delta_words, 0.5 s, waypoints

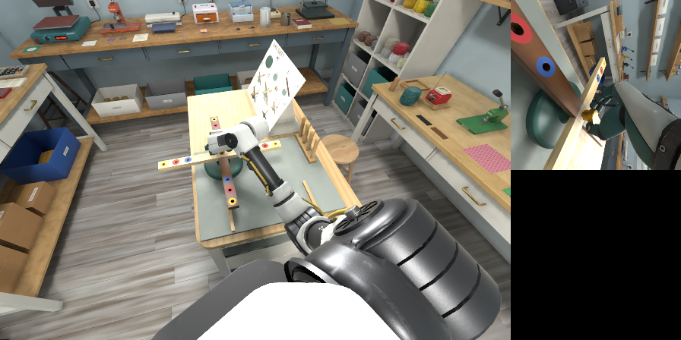R -132 557 539, -14 79 60, -97 0 -23, 29, tips 14 22 125, 24 65 126, 6 66 125, -10 43 56, -22 42 51. Base. Head -37 52. Camera 668, 0 79 62, 100 0 0

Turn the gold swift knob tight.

R away 1 open 11t500498500i500510500m500508500r500496507l501497507 B500500500
